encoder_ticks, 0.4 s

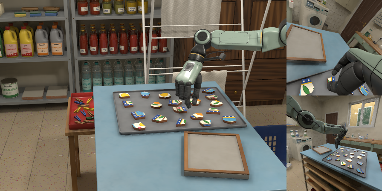R joints 19 41 46 36 -76 -67, 739 -88 100, -6 6 -100, 71 71 0, 10, tips 19 36 148, 21 76 150, 8 53 89, -14 49 80. Torso joints 798. Base. Camera 1057 1369 758, -8 -92 -39, -100 8 1
2260,2514,2574,2458,1183,1281,10,19,36,148,21,76,150,8,53,89,-14,49,80,798,0,0,2048

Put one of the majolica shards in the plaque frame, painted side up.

2245,2446,2679,2395,1279,1499,10,20,36,149,21,77,150,8,53,89,-14,49,80,798,0,0,2048
